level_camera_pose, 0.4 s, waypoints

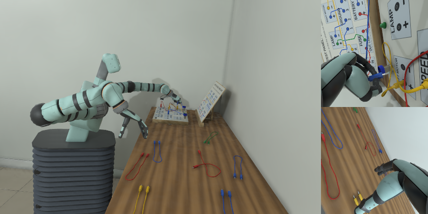R -88 352 937, 2 99 -15, 97 1 24, 81, tips 13 -10 103, 18 89 104, 3 90 105. L 189 448 2069, 34 68 64, -88 0 47, 1, tips 12 -29 90, 16 -46 91, 6 -38 52. Base. Camera 543, 2 23 97, 100 -7 0
R478588484502599485597501524081t500500500i500500500m500500500 L547612767534568564412500547001t500500500i500500500m500500500 B500500500

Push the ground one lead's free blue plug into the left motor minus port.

L548615768535567566412500547000t506478485i505521484m500501500
